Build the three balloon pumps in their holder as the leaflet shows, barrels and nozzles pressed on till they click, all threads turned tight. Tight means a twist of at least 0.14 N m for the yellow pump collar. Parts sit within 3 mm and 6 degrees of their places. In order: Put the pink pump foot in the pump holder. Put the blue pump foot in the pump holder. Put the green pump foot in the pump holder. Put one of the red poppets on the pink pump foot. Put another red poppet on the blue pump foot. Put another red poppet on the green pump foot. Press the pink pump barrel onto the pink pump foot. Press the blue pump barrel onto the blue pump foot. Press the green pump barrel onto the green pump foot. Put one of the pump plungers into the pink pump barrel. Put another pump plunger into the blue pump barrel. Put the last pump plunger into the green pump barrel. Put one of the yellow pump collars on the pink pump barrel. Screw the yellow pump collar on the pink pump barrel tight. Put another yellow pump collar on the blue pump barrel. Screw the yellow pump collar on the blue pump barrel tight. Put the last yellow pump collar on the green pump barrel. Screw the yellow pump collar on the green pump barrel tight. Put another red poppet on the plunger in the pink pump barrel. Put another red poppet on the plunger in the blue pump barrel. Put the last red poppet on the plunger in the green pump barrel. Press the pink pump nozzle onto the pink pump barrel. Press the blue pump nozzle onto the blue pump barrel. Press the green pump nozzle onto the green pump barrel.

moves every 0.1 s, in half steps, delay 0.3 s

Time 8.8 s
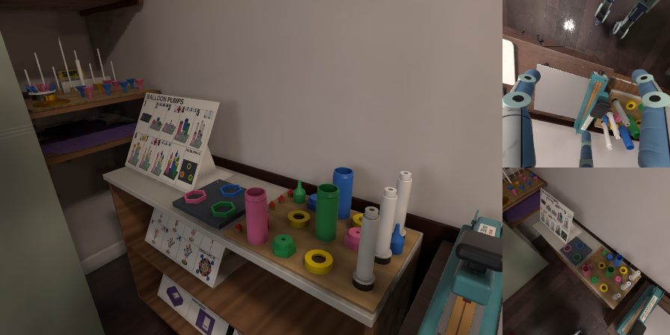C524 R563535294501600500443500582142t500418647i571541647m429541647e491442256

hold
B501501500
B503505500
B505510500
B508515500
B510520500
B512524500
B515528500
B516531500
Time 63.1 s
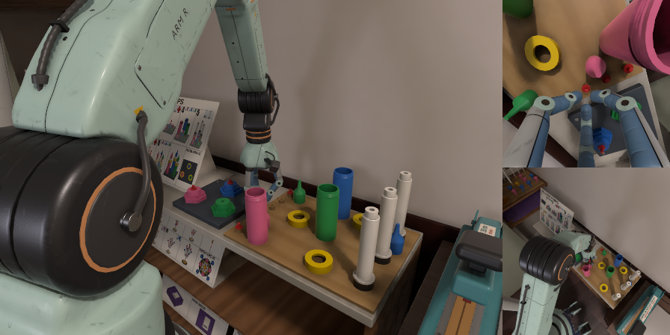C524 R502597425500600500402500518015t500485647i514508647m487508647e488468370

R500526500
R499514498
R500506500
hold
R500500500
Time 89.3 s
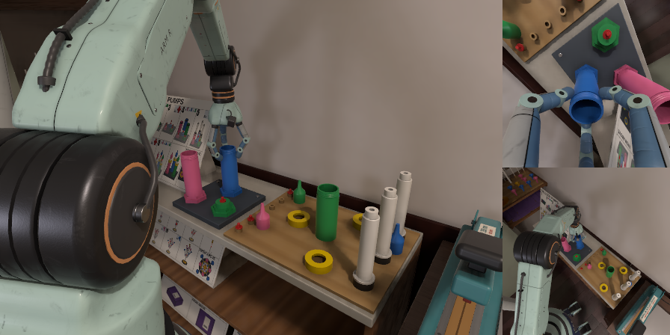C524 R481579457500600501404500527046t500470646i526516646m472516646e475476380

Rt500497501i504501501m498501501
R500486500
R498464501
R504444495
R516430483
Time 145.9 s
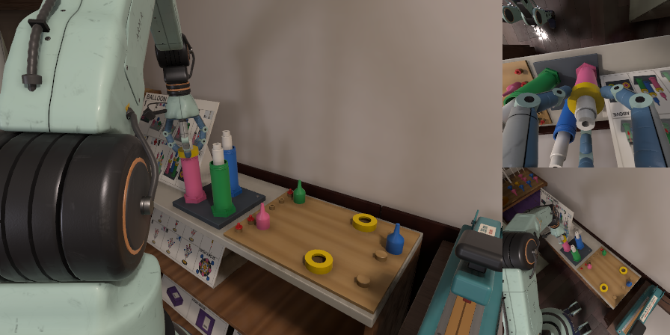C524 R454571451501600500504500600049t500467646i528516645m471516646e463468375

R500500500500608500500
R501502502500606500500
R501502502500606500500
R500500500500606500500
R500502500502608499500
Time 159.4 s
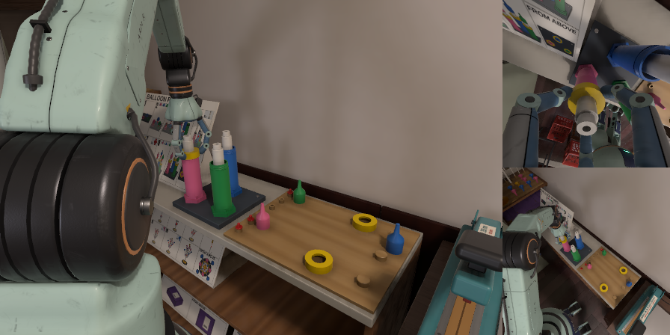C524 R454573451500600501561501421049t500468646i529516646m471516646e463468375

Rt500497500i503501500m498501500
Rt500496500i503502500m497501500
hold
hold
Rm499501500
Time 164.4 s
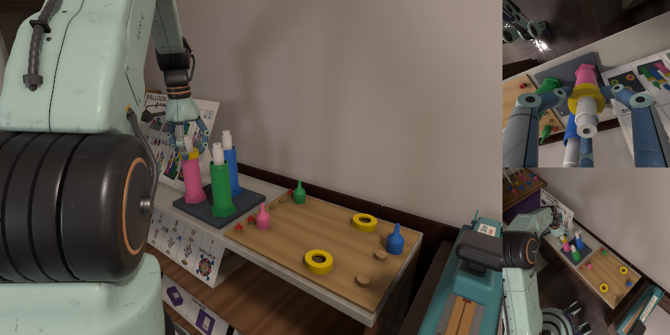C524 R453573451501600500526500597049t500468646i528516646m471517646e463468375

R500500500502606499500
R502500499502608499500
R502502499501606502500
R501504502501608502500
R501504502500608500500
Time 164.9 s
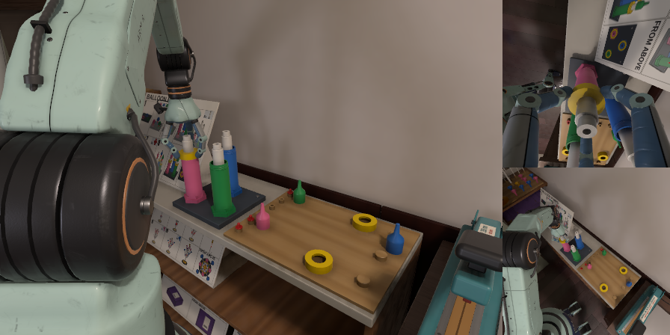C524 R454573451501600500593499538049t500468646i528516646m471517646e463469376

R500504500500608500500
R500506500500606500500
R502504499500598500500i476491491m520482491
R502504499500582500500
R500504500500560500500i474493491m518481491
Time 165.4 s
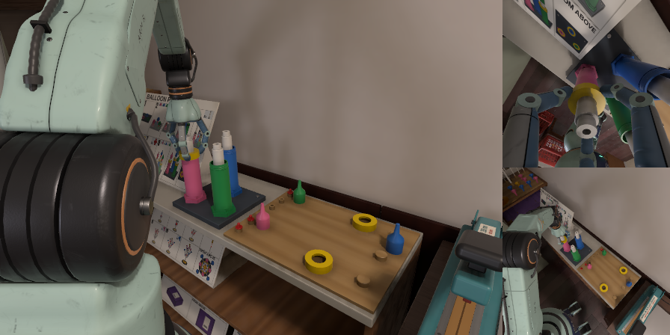C524 R454574451500600500581501441049t500468646i530514646m472519646e463468376

R500504500500538500500
R500506500500520500500
R500506500500510500500t500518494i474493491m518481491
hold
hold
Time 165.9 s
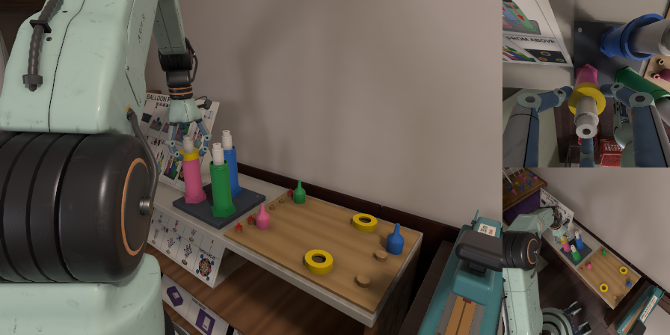C524 R454574451499600501535501406049t500468646i530514646m472518646e463468375

Ri475494491m518481491
R500504500t500513496i482493494m515488494
R500500500t500505499i493498499m505495499
R500498500t500499500i501500500m499501500
Rt500497500i503502500m497501500
Rt500495500i504503500m496502500
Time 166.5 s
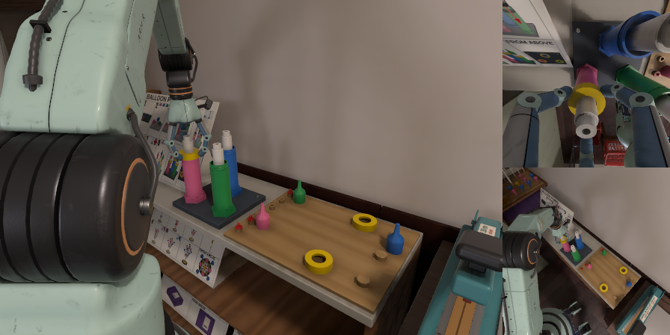C524 R454573451500600501533501406050t500468646i530515646m472518646e463468375

Rt500494500i504504500m495501500
Ri502503500
R499496498m498500500
R499474498i500501500
R500448500
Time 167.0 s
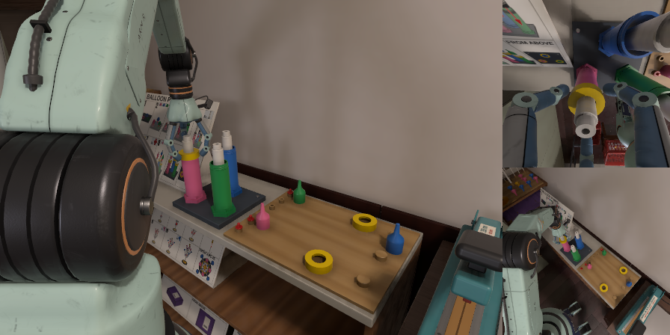C524 R454573451499600501533501406061t500462646i534518646m467520646e463468375

R504424500500498500500
R510414497500496500500
R534428487498486501500
R560454477497474499500
R577482471499466498500
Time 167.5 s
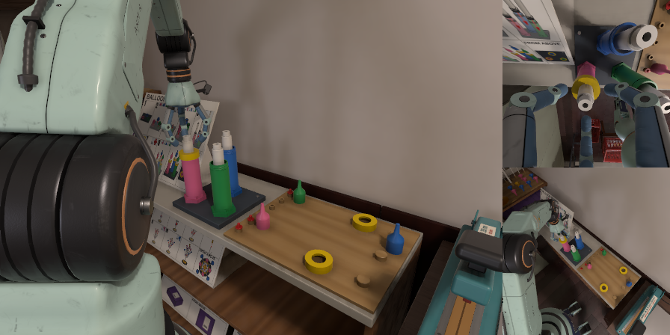C524 R455558451499600502534502406063t500460646i534519646m466520646e464462370

R584500467500464500500i500501500
R584512467500464500500
R584518467500464500500
R584522467499464498500
R584526467499464498500
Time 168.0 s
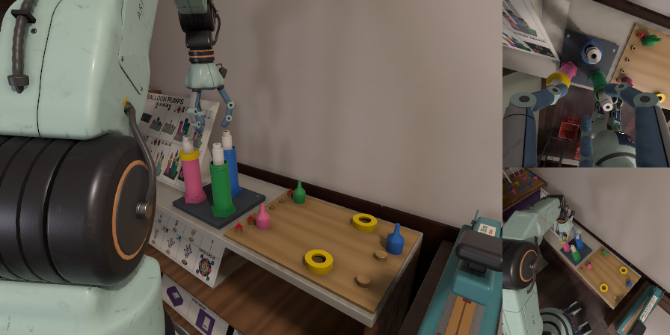C524 R475553443499600501561501421063t500460646i534520646m466520646e472457362

R584526467500462500500
R584526467500462500500
R586528466499462498500
R584528467501464497500
R583528468499464498500
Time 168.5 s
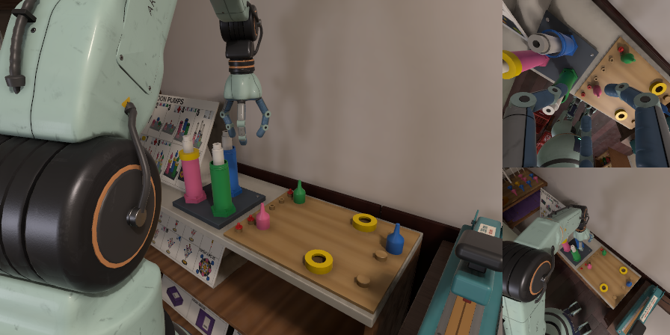C524 R499560434499600500585501447064t500460646i534520646m466520646e481457359

R584528467500462500500
R584526467500464500500
R586526466501464497500
R584528467501462497500
R583530465500462500500
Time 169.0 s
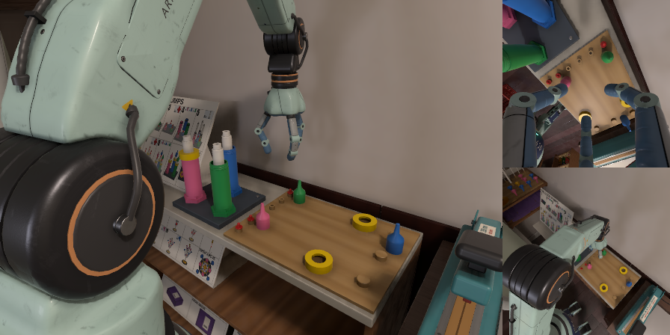C524 R523568425499600500598501479064t500460646i534520646m466520646e491460357

R584534467500464500500
R584536467499464498500
R584544467501464497500
R583550468501464497500
R573560471499468498500
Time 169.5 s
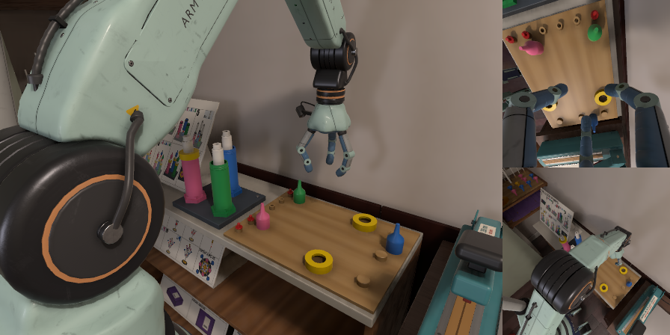C524 R544576416500600500599500511064t500460646i534520646m466520646e501464357

R558566477500474500500
R536560486500484500500
R515546494501494497500
R504530498
R500520500
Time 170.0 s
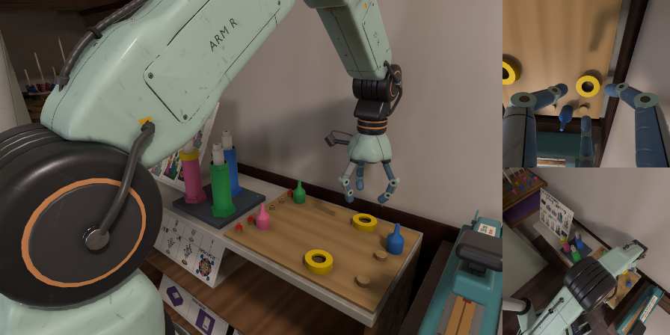C524 R563591409500600500592500540064t500460646i534520646m466520646e514476358

R500512500
R498508501
hold
hold
hold
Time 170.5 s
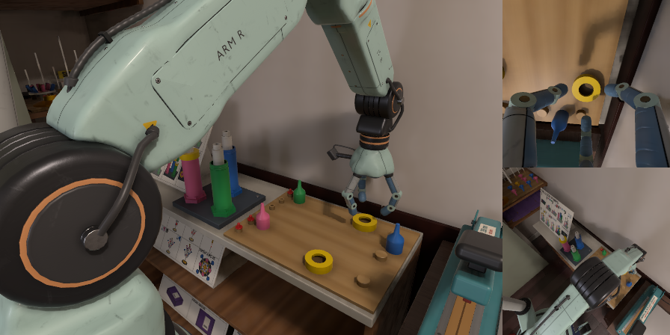C524 R564598408501600501591499541064t500460646i534520646m466520646e517480360

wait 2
R502526499
R502548499
R500544500
R501528502
R500514500
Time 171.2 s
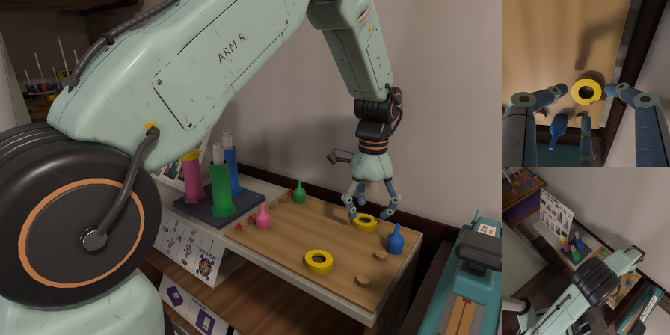C524 R564604408501600500591499541064t500460646i534520646m466520646e518483361

Rt500505500i496498500m504498500
R500502500
Ri496498500
R500502500t500505500i497498500m503498500
Ri497497500m503498500
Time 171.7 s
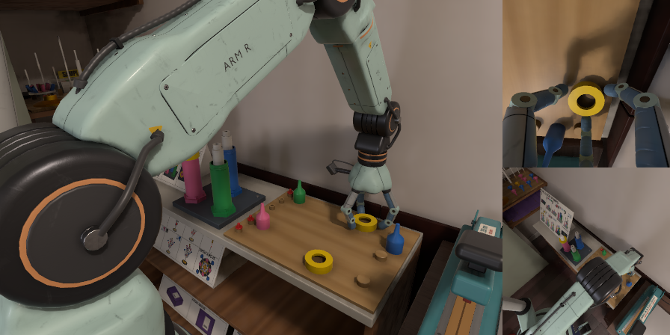C524 R564608408501600501591499541058t500464646i532519646m468519646e519486362

Rt500504499i494496499m506497499
Rt500515494i480488492m519489492
R500498500t500525489i469482483m530482484
R498480501500498500500t500524490i471483484m529483485
R491460505500496500500t500522491i472483486m527485487
R469442518498486501500t500521492i474483487m526486488
R447436532498476501500
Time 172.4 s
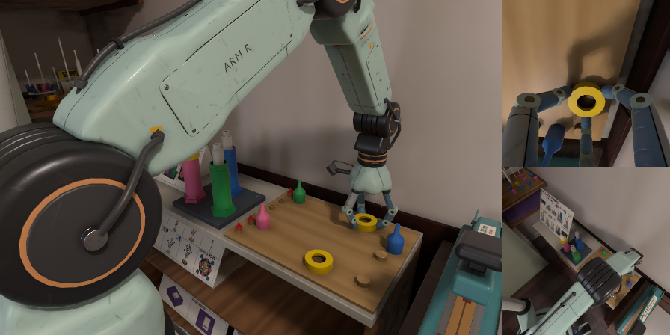C524 R564607408501600501591499541049t500468646i528517646m472516645e519485362

R431436541500470500500t500520492i475483487
R424440544500466500500
R420444546500466500500i475484488m525486489
R419448549499464503500
R419450549499464503500
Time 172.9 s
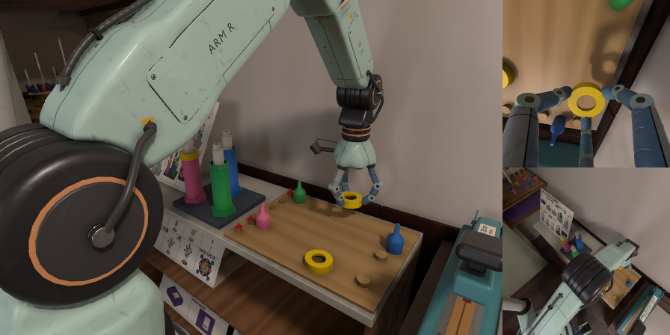C524 R554593415501600501583499555049t500468646i528517646m472516645e511476362

R419450549500464500500
R419450547500464500500
R419452547501464502500
R418452550501464502500
R418452550499464503500
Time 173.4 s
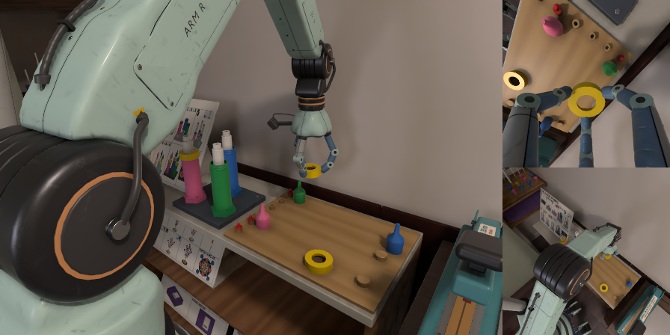C524 R531578428501600500560499580049t500468646i528517646m472516645e497467363

R419452549498464501500
R417454548500464500500
R415454549501462502500
R417458548501462502500
R419466549501464502500
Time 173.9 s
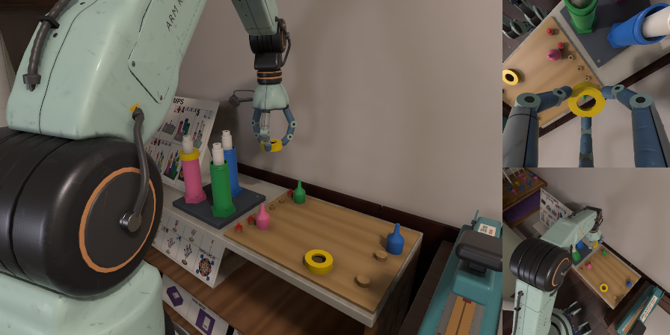C524 R506563443501600500525500597049t500468646i528517646m472516645e484464367

R425472546500466500500
R442490535500474500500
R460504523501484502500
R481514510501492502500i476483488m524487489
R495516503
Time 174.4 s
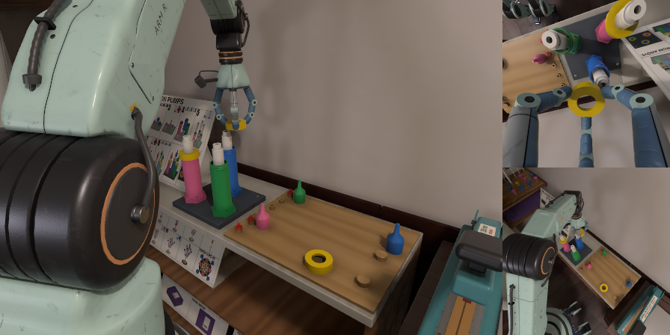C524 R486554454501600501494499600049t500468646i528517646m472516645e476466371

R500512500
R500508500
hold
hold
hold
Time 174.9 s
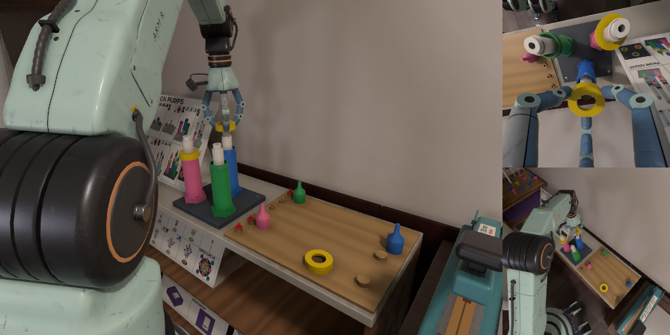C524 R480556457500600501486499599049t500468646i528517646m472516645e474468374

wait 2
R502508499498500501500
R502514499
R501520502
R500524500
R500522500
R500518500
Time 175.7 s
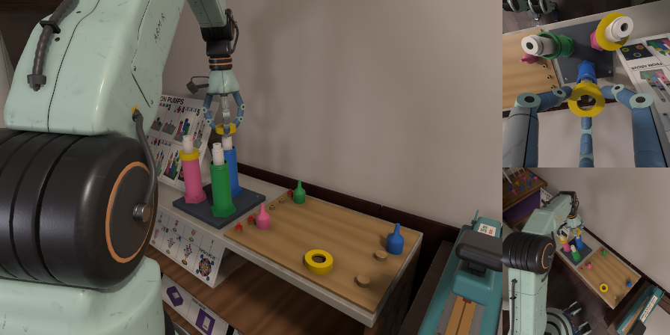C524 R481558457500600500486500599049t500468646i528517646m472516645e474469375

R500520500
R500522500
R500524500
R500524500
R501518502
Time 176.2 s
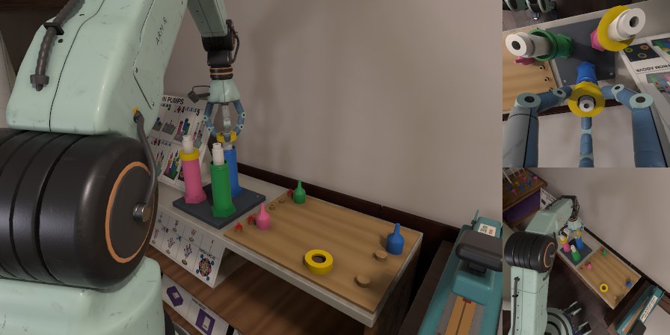C524 R481564457500600500486500599049t500468646i528517646m472516645e474471376

R500512500
R500510500
R500510500500502500500
R500506500500518500500
R500502500500540500500
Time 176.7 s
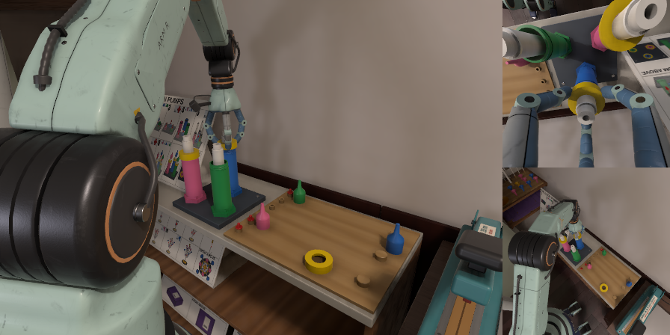C524 R480570457500600500486500599049t500468646i528517646m472516645e475473378

R500502500500562500500i474484487m524485489
R500502500500582500500
R500500500500596500500
R500500500500604500500
R500502500500606500500
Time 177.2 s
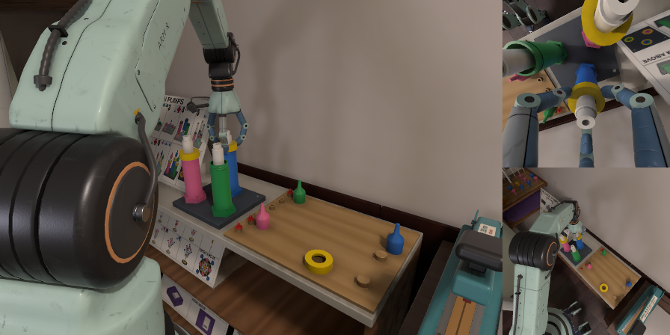C524 R480571457500600500515500599049t500468646i528516646m473517645e475473378

R500502500500606500500
R500502500500608500500
R498502501500608500500
R498502501500608500500
R500502500500606500500
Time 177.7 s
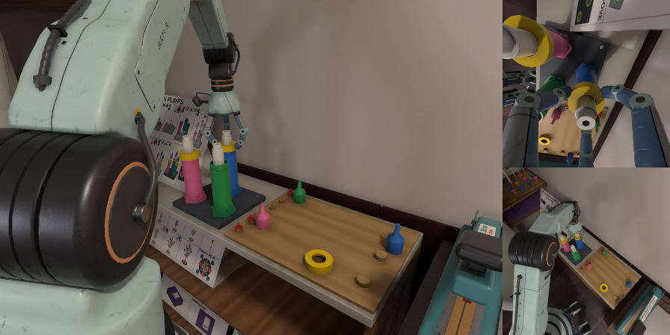C524 R480571458500600501594500534049t500467646i528517646m472516645e475473378

R500502500500608500500
R500502500500608500500
R500502500500602500500
R500500500500590500500
R501500502500572500500
